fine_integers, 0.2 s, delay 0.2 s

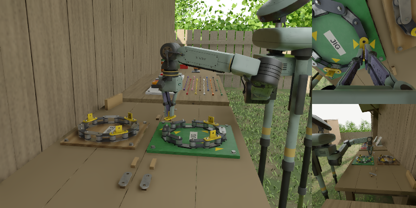R 650 202 94, 0 0 -100, 82 -57 0, 3. Base. Camera 705 1310 412, 0 -97 -25, -100 0 0
65026,20194,9429,-27843,-14547,-15,301,0,0,0

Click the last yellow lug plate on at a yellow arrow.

64994,20155,8572,-27833,-14580,69,31,-9,18,3
